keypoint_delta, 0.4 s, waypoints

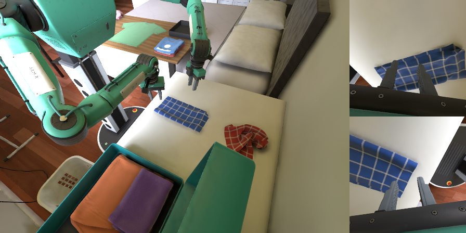R -134 577 581, 1 100 5, -100 1 -2, 36. L 60 576 658, -15 99 -7, 45 1 -89, 36. Base. Camera 1450, -5 79 61, 100 6 0

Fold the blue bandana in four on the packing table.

R496510490504498495507499523 L452505512517500501497500487
